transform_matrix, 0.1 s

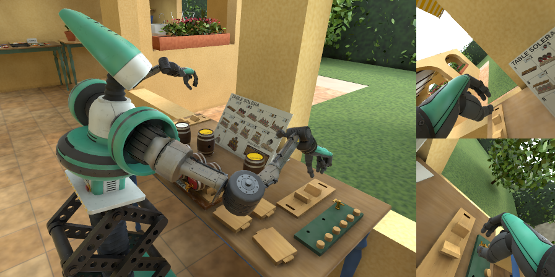R 640 -437 149, 8 -19 -98, 99 -9 10, 30, tips 15 24 124, 24 69 126, 6 69 126, -10 40 66, -21 39 60. L 612 327 319, 42 13 -90, -90 -6 -43, 16, tips 16 -31 125, 23 -62 125, 6 -62 125, -10 -40 66, -21 -39 60. Base. Camera -237 -843 712, 57 69 -44, 78 -63 2
right matrix: 0.106 0.991 0.083 0.640 0.978 -0.089 -0.186 -0.437 -0.177 0.101 -0.979 0.149; gripper: 0.030; thumb: 0.015 0.024 0.124; index: 0.024 0.069 0.126; middle: 0.006 0.069 0.126; ring: -0.010 0.040 0.066; little: -0.021 0.039 0.060
left matrix: 0.106 -0.903 0.416 0.612 -0.990 -0.055 0.132 0.327 -0.097 -0.426 -0.899 0.319; gripper: 0.016; thumb: 0.016 -0.031 0.125; index: 0.023 -0.062 0.125; middle: 0.006 -0.062 0.125; ring: -0.010 -0.040 0.066; little: -0.021 -0.039 0.060
base: 0.000 0.000 0.000

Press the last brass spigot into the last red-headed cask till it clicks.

right matrix: 0.165 0.986 0.021 0.660 0.964 -0.156 -0.216 -0.481 -0.210 0.056 -0.976 0.128; thumb: 0.015 0.025 0.124
left matrix: 0.106 -0.903 0.416 0.612 -0.990 -0.055 0.132 0.326 -0.096 -0.426 -0.900 0.319; thumb: 0.015 -0.031 0.125
